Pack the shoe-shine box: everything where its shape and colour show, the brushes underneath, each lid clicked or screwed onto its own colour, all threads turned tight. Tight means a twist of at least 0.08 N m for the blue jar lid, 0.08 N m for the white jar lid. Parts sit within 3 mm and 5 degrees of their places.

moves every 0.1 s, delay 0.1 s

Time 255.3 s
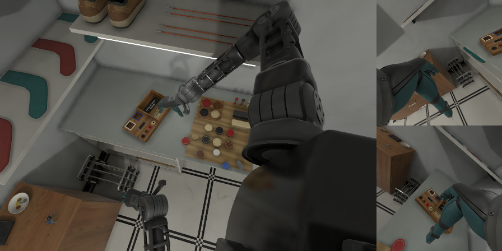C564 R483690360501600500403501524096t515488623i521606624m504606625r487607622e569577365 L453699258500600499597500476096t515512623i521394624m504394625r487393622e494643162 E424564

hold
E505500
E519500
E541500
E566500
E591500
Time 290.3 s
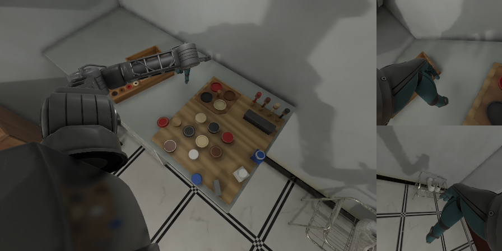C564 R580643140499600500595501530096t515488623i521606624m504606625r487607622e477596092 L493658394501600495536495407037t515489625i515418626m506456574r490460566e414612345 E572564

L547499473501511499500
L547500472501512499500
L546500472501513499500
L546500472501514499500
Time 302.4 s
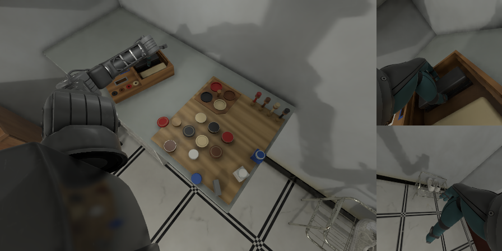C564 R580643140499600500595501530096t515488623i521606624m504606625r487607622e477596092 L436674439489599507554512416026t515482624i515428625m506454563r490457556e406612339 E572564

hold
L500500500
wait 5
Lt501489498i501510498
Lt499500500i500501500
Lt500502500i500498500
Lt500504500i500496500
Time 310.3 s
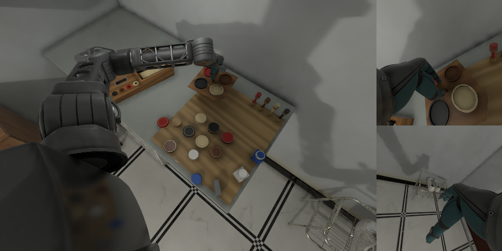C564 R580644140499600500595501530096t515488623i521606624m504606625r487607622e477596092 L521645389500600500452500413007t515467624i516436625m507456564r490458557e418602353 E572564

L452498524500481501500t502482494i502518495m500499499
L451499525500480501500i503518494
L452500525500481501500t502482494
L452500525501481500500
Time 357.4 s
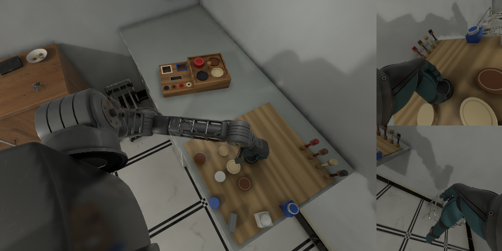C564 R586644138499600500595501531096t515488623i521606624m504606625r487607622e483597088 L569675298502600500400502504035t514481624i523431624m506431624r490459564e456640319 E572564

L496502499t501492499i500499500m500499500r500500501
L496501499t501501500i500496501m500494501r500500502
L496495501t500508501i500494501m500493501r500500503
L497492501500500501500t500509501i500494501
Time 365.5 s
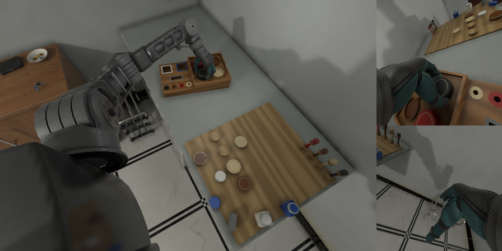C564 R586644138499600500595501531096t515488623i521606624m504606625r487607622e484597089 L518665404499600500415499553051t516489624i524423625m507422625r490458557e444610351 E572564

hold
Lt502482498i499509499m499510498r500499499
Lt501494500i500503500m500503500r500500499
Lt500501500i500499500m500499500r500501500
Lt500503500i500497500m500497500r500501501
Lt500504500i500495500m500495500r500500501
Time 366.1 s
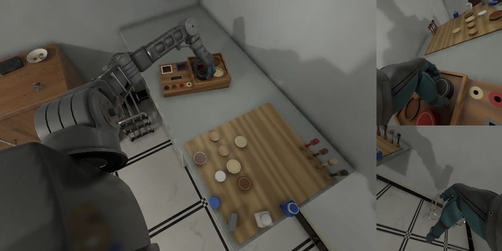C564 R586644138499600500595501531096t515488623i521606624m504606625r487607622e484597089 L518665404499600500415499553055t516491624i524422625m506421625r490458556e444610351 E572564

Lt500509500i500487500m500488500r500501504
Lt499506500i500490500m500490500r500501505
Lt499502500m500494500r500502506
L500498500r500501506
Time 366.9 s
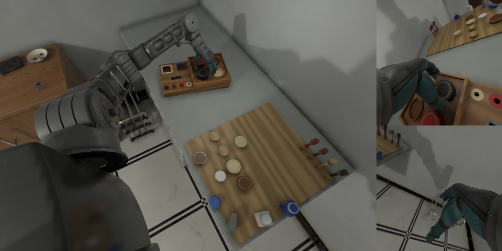C564 R586644138499600500595501531096t515488623i521606624m504606625r487607622e484597089 L518659404499600501415499553072t515496624i524410625m506410625r490460565e443608352 E572564

L500472500
L500479499
L500488500i499500500
L500496500
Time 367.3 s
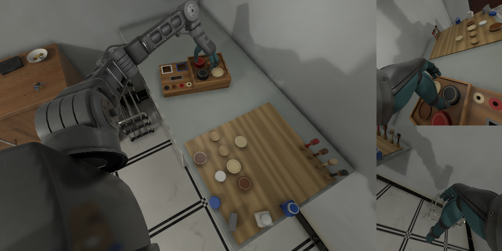C564 R586644138499600500595501531096t515488623i521606624m504606625r487607622e484597089 L518648404499600501415499553072t515496624i524410625m506410625r490460566e441605354 E572564

hold
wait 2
B499500500
B490499499
B477496498
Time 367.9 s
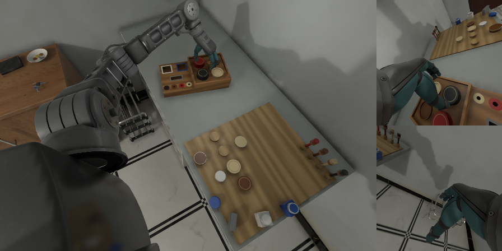C564 R586644138499600500595501531096t515488623i521606624m504606625r487607622e483597089 L518648404499600500415499553072t515496624i523410625m506410625r490460566e441604354 E572564

B466494497
B467495498
B479497499
hold
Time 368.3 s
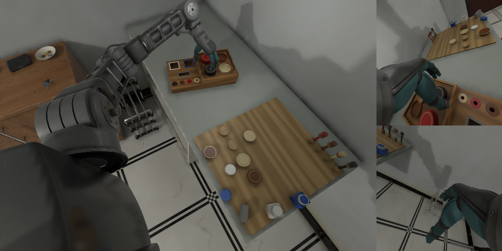C564 R581641138499600500595501530096t515488623i521606624m504606625r487607622e480593090 L516645404499600500415499553072t515496624i523410625m506410625r490460566e439601355 E572564

hold
hold
hold
hold
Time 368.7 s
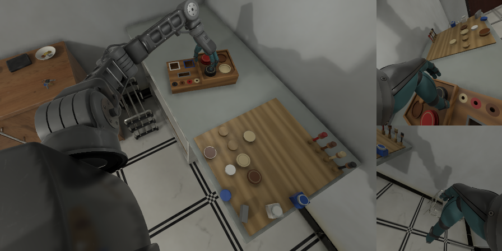C564 R586645141499600500595501530096t515488623i521606624m504606625r487607622e483598092 L521649407499600500415499553072t515496624i523410625m506410625r490460566e443606357 E572564

hold
L502500498t500501500i500499500m500499500
L505500488500499500500t500502500i500498500m500498500
L509501475500497500500
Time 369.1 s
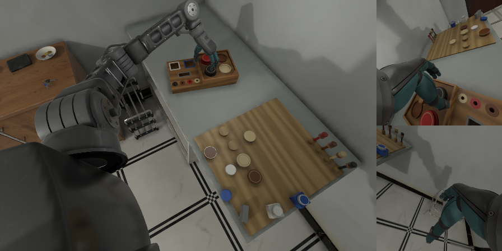C564 R586645141499600500595501530096t515488623i521606624m504606625r487607622e483598092 L521649406499600500415499553072t515497624i523410625m506410625r490460566e443606357 E572564

L514501463500495500500
L518501455500494500500
L519501451500494500500
L520501450499494499500
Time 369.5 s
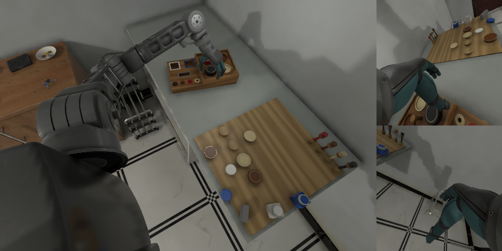C564 R586645141499600500595501530096t515488623i521606624m504606625r487607622e483598092 L528649389499600501412499547075t515498624i523408625m506408625r490460566e437611354 E572564

L520501449499494499500
L520501449500494500500
L520501450500494500500
L520501450499494499500
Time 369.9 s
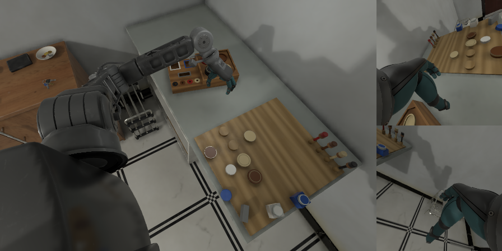C564 R586645141499600500595501530096t515488623i521606624m504606625r487607622e483598092 L536650368499600501408499539075t515498624i523408625m506408625r490460566e434616349 E572564

L520501450499494499500
L520501450500494500500
L520500450500494500500
L520500450499494499500
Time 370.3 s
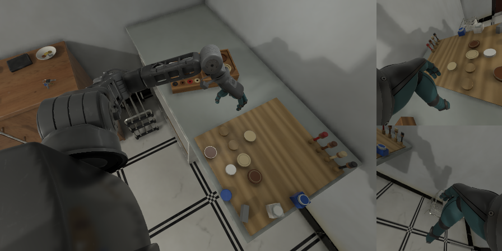C564 R586645141499600500595501530096t515488623i521606624m504606625r487607622e483598092 L545650346499600501405499530075t515498624i523408625m506408625r490460566e435620346 E572564

L520501449499494499500
L520502449499494500500
L520501450500494500500
L520500450500495500500e529521481
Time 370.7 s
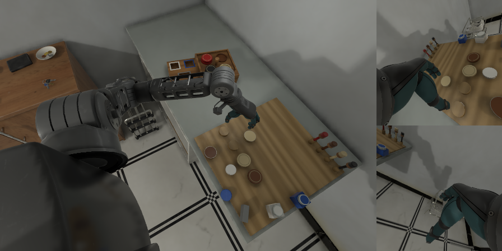C564 R586645141499600500595501530096t515488623i521606624m504606625r487607622e483598092 L553651324499600500402499521075t515498624i523408625m506408625r490460566e443626343 E572564

L520501450500495500500
L520502449500494500500
L520502450500494499500
L520505451499494499500
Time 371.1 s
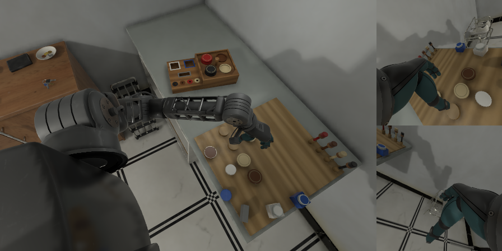C564 R586645141499600500595501530096t515488623i521606624m504606625r487607622e483598092 L562651303499600500401499513075t515498624i523408625m506408625r490460566e456634334 E572564

L518515453499494500500
L516525458500495500500
L512534469500497500500
L508540480500498500500
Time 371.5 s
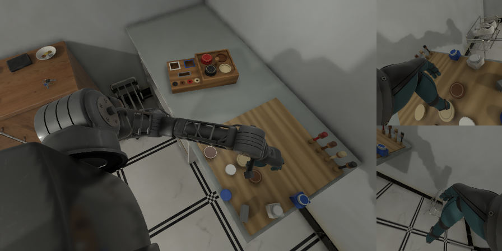C564 R586645141499600500595501530096t515488623i521606624m504606625r487607622e483598092 L570661283500600500400500504075t515498624i523408625m506408625r490460566e467642319 E572564

L503536491
L501527497
L500514500
hold
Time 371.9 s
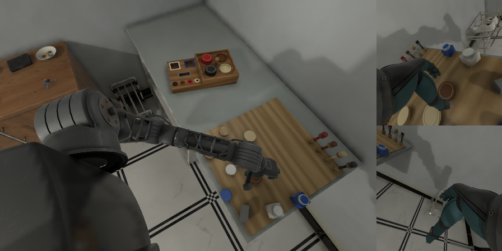C564 R586645141499600500595501530096t515488623i521606624m504606625r487607622e483598092 L571673280500600500400500504075t515498624i523408625m506408625r490460566e465643316 E572564

L500500501
L500500500
L500501500t500499500i500501500
L500509499t500493500i500504500m500503500
L499516499t500499500i500501500m500501500
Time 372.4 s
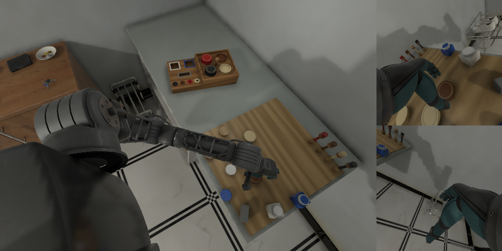C564 R586645141499600500595501530096t515488623i521606624m504606625r487607622e483598092 L571673280500600500400500504075t515498624i523408625m506408625r490460566e465643316 E572564

L499517499t500492500i500505500m500505500r500500499
L499515500t500502500i500499500m500501500r500500501
L500509500
Li500498500m500498500r500500501
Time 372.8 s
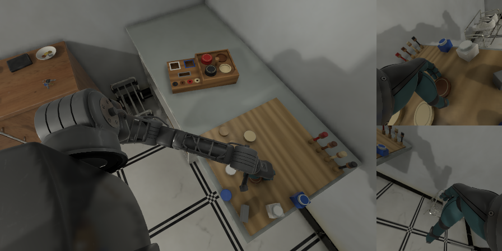C564 R586645141499600500595501530096t515488623i521606624m504606625r487607622e483598092 L570680280499600500400499504067t515493625i523411625m506412625r490460566e463644316 E572564

Lm500499500
hold
Lt500495500i500505500m500505500
hold
Li500505500m500505500
Lt500496500i500505500m500505500
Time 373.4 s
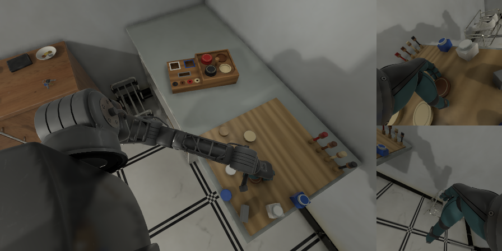C564 R586645141499600500595501530096t515488623i521606624m504606625r487607622e483598092 L570680280500600500400500504064t515493625i523414625m506414625r490460566e463644315 E572564

Lt500496500i500505500m500505500
Lt500496500i500505500m500505500
Lt500496500i500505500m500505500
Lt500499500i500501500m500501500
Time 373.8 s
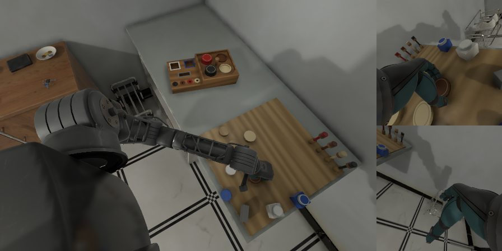C564 R586645141499600500595501530096t515488623i521606624m504606625r487607622e483598092 L570680280500600500400500504055t515489625i523420625m506420625r490460566e463644315 E572564

Lt501490499i500503500m500504499r500500498
Lt501481498i500507499m500507498r500500497
L500498500t501476496i499511498m500510497
L499487500m500511498r500500497
L498474501500502501500t501476496i499513499m500513498r500500497
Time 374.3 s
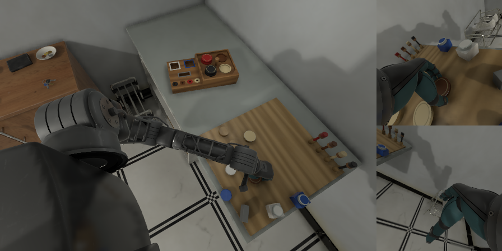C564 R586645141499600500595501530096t515488623i521606624m504606625r487607622e483598092 L570680280500600500400500504052t515487624i524420625m506420625r490460564e463644315 E572564

L493466505500507501500i499513499
L487467509500512500500t502476496m500513497r500500497
L482477512500516500500
L480489513500518500500r500499497
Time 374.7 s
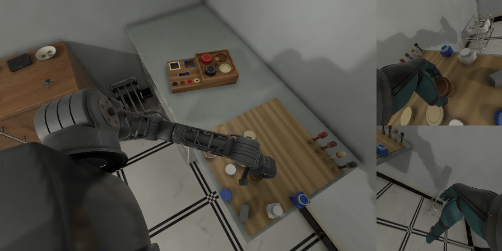C564 R586645141499600500595501530096t515488623i521606624m504606625r487607622e483598092 L567667282499600500401499513052t515487624i524421626m506421626r490460561e463642321 E572564

L478497514499518500500
L474499516499518500500
L468500520500518500500m500512497r500499498
L463501524500517500500
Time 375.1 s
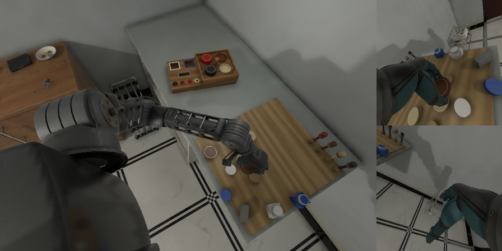C564 R586645141499600500595501530096t515488623i521606624m504606625r487607622e483598092 L558664288500600500408500539052t515487624i524421626m506421625r490459558e455635333 E572564

L459501526500513500500
L456501528500508500500r500499499
L458505526500501500500
L463510523500497500500
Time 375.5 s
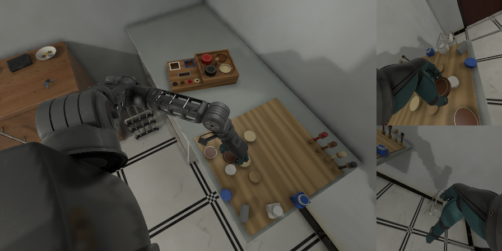C564 R586645141499600500595501530096t515488623i521606624m504606625r487607622e483598092 L541665299500600500417500556052t515487624i524421626m506421625r490458556e438621346 E572564

L477516514500497500500
L490519506500498500500
L498514502
hold
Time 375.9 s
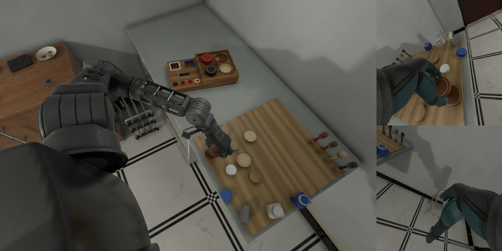C564 R586645141499600500595501530096t515488623i521606624m504606625r487607622e483598092 L530670305501600500415501553052t515487624i524421626m506421625r490457556e427611350 E572564

hold
hold
L495504500
L489508500499500501500e491497498
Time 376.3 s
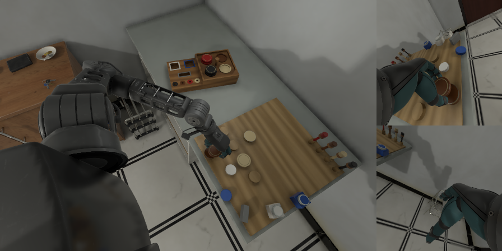C564 R586645141499600500595501530096t515488623i521606624m504606625r487607622e483598092 L530672306501600500415500553052t515487624i524421626m506421625r490457556e426611349 E572564

L489509500e492498498
L494508500
L498505500
hold
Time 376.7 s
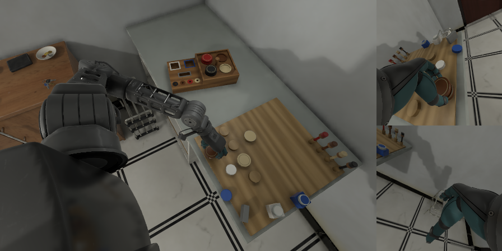C564 R586645141499600500595501530096t515488623i521606624m504606625r487607622e484598092 L526675306500600499415500553052t515487624i524421626m506421625r490457556e423610349 E572564

hold
hold
L500502500
L500504500
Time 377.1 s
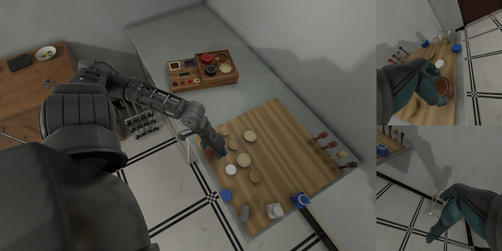C564 R586645141499600500595501530096t515488623i521606624m504606625r487607622e483598092 L526676306500600499415500553052t515487624i524421626m506421625r490457556e423610349 E572564

L500505500
L500505500
L500505500
L500505500
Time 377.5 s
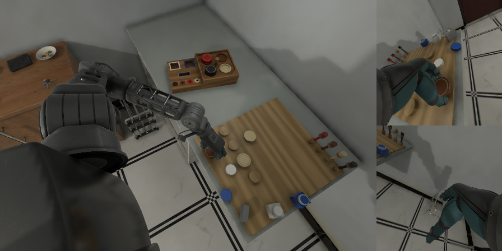C564 R586645141499600500595501530096t515488623i521606624m504606625r487607622e483598092 L526678306500600499415500553052t515487624i524421626m506421625r490457556e423611348 E572564

L500504500
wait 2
Lt501488499i499506499m500506499
Lt499500500i500501500m500501500
Lt500502500i500498500m500498500
Lt500504500i500496500m500496500
Lt500505500i500492500m500492500r500501502
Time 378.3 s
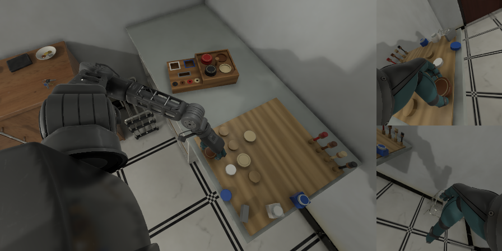C564 R586645141499600500595501530096t515488623i521606624m504606625r487607622e483598092 L526679306500600499415500553055t515490624i524420625m506420625r490457556e423612348 E572564

Lt500505500r500501505
Lt500502500i499496500m500496500r500503506
Li499500500r500502506
L500497500t500499500r500501505
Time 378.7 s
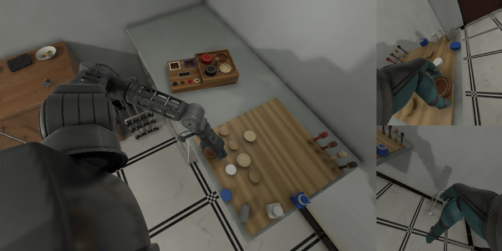C564 R586645141499600500595501530096t515488623i521606624m504606625r487607622e483598092 L526679306500600499415500553067t515494624i524413626m506413625r490459560e423612348 E572564

L500493500r500500504
L499490500500500501500
L499489500
L500492500
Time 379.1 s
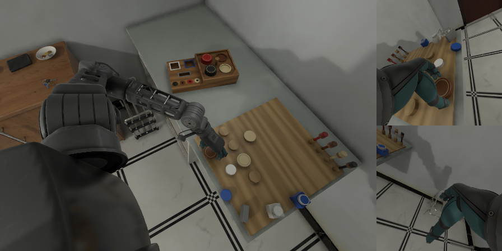C564 R586645141499600500595501530096t515488623i521606624m504606625r487607622e483598092 L526677306499600499415500553066t515493624i523413626m506413625r490460565e423611349 E572564

hold
L500499500
hold
hold
Lt500488500i500511500m500512500
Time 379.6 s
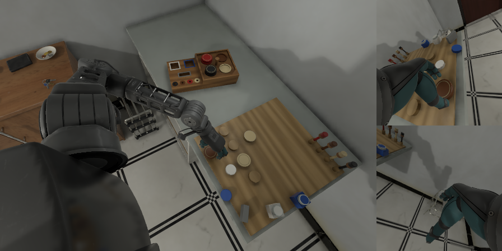C564 R586645141499600500595501530096t515488623i521606624m504606625r487607622e483598092 L526674306499600499415499553066t515493624i523413626m506413625r490460566e424609349 E572564

hold
Lt500489500i500511500m500512500
L499500500t500496500
Lt500498500i500505500m500504500
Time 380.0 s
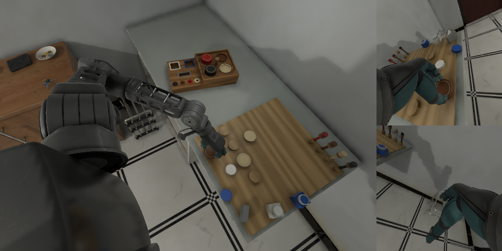C564 R586645141499600500595501530096t515488623i521606624m504606625r487607622e483598092 L525675306499600499415499553041t515482625i523425626m506426626r490460566e423609349 E572564

Lt500497500
Lt500499500i500501500m500501500
L501502500t500494499i500503499m500504499
L500504500t500499500i500501500m500501500
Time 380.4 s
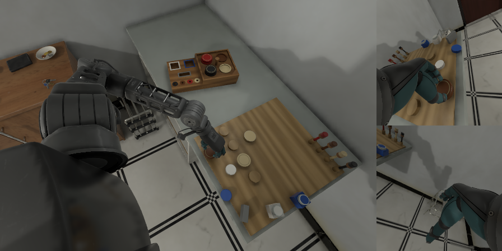C564 R586645141499600500595501530096t515488623i521606624m504606625r487607622e483598092 L525675306499600499415499553037t515480625i523428626m506428626r490460566e423609350 E572564

L499506499t500493499i500504499m500503499
L499507500t500501500i500499500m500499500
L499510500m500498500
L498512500
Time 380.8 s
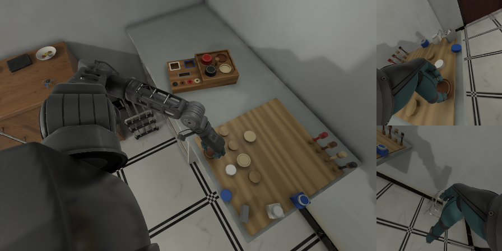C564 R586645141499600500595501530096t515488623i521606624m504606625r487607622e483598092 L526676305499600499415500553033t515478624i524430625m506430624r490460566e423610349 E572564

L497513500i500498501m500497501
L497514500m500498501
L496515500t500495499i500500501m500501500
Lt500489499i500503500m500503500r500500497
Lt501486498i499504499m500505499
Lr500500497
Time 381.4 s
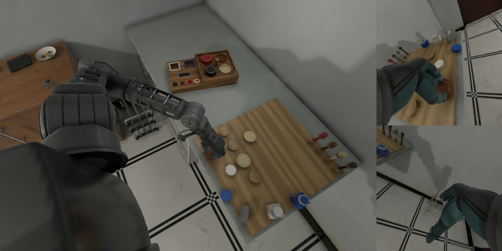C564 R586645141499600500595501530096t515488623i521606624m504606625r487607622e483598092 L526676305500600499415500553032t516478624i524430625m506433624r490460563e423610349 E572564

Lm500502499r500500497
Lt500491499i500504500m500498501r500500497
L499500498t500492499i500503500r500500498
L498500499t500496500i500501500m500495501r500500502
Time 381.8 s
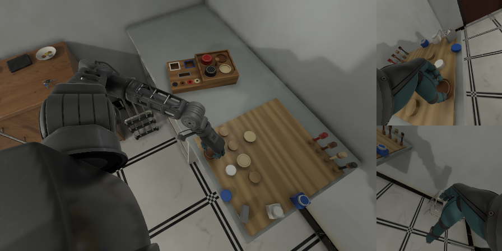C564 R586645141499600500595501530096t515488623i521606624m504606625r487607622e483598092 L526676305499600499415499553030t515476624i524429625m506434624r490460560e423610349 E572564

L498498500t500505501i500497501m500494501r500500505
L498492503t500508501i500495501m500494501r500500505
L499490502t500507501r500500504
L500494500
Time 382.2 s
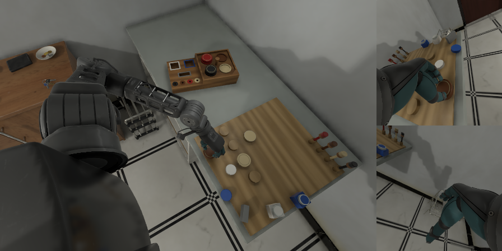C564 R586645141499600500595501530096t515488623i521606624m504606625r487607622e483598092 L525674306499600499415499553035t515477624i524428625m506428625r490460565e423608350 E572564

hold
hold
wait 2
Lt500505500i500494500m500495500
Lt500516500i500483500m500483500
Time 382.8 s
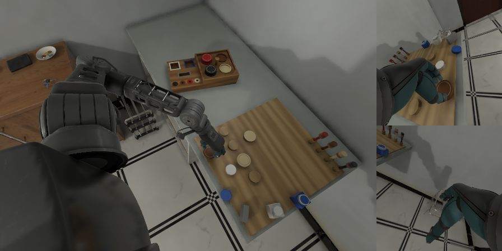C564 R586645141499600500595501530096t515488623i521606624m504606625r487607622e483598092 L525673306499600499415499553038t515480624i523427626m506427625r490460566e423607350 E572564

Lt500516500
hold
hold
hold
